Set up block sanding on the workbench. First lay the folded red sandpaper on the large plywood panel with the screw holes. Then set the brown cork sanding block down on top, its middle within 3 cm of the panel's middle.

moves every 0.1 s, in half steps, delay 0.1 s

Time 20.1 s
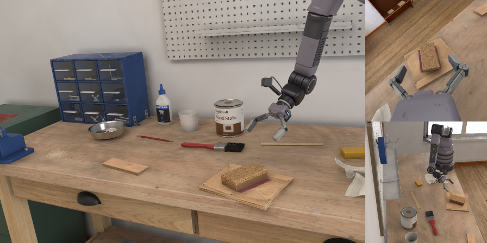C517 R547581481431559457447500585092

hold
hold
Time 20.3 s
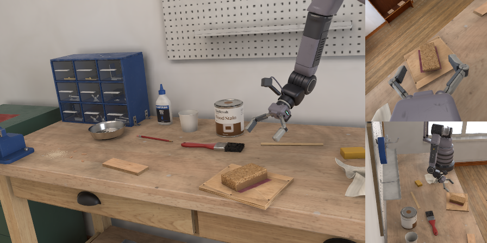C517 R547581481431559457447500585092

hold
hold
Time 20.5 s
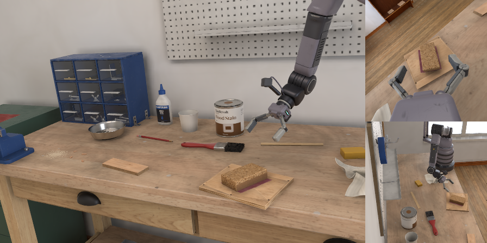C517 R547581481431559457447500585092

hold
hold
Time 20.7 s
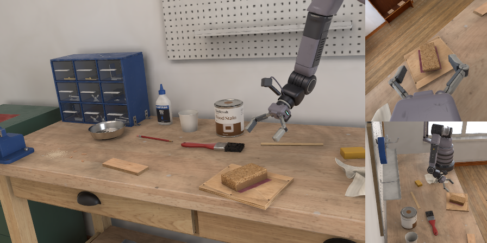C517 R547581481431559457447500585092

done
